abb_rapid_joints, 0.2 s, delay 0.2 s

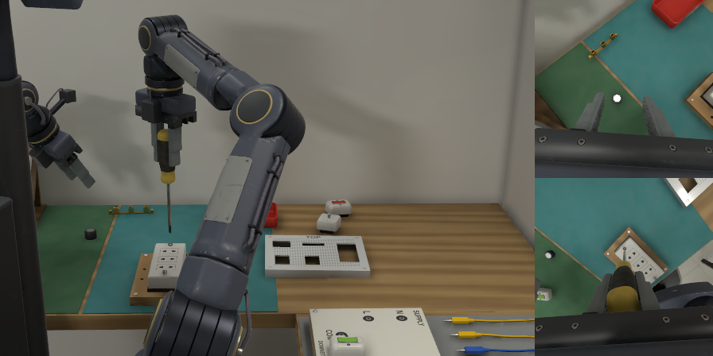R joints -14 46 53 60 -46 105 -103, 465 24 227, 0 1 -100, -35 -94 -1, 29. L joints 64 23 79 102 139 -49 -4, 512 240 144, 49 -25 -84, -45 -89 0, 50. Torso joints 393. Base. Camera -839 -609 726, 89 30 -35, 32 -95 0
T_ROB_R: MoveAbsJ [-13.8,45.7,53.0,59.6,-45.6,105.2,-103.4], vmax, fine, tool0;
T_ROB_R: g_MoveTo 28.9;
T_ROB_L: MoveAbsJ [64.3,23.4,78.9,102.1,139.0,-48.9,-3.5], vmax, fine, tool0;
T_ROB_L: g_MoveTo 50.4;
Set_torso [393.3];
Set_base [0.0,0.0,0.0];

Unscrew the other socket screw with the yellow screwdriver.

T_ROB_R: MoveAbsJ [-16.3,43.2,45.0,60.1,-40.4,102.5,-57.9], vmax, fine, tool0;
T_ROB_R: g_MoveTo 0.0;
T_ROB_L: MoveAbsJ [64.2,23.5,78.7,102.2,138.8,-48.7,-3.4], vmax, fine, tool0;
Set_torso [394.6];
